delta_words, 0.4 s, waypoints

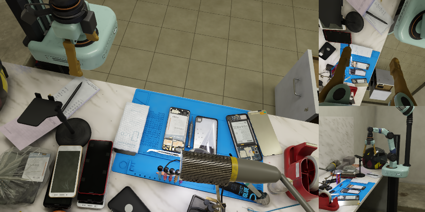R -163 452 391, 0 100 0, 20 0 98, 100. Camera 719, 4 88 48, 100 -4 0

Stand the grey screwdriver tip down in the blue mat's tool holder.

R right 10 down 6 near 3 tipnear 1 ccw 4 tipleft 1 close 40
